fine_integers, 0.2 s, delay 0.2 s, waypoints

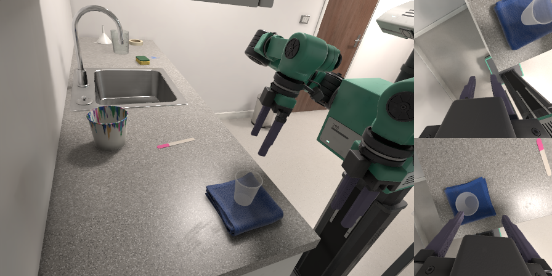R 395 -77 184, 17 -5 -98, -34 -94 -1, 80. L 353 162 173, -1 0 -100, -34 -94 1, 30. Camera 749 336 507, -38 -75 -54, -92 37 12
39476,-7651,18403,30606,-5423,2739,8000,35338,16161,17293,30890,-5473,-69,3035

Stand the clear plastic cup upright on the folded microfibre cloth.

39008,-8613,19037,30556,-5380,2745,8000,35383,16186,17278,30894,-5473,-70,3035
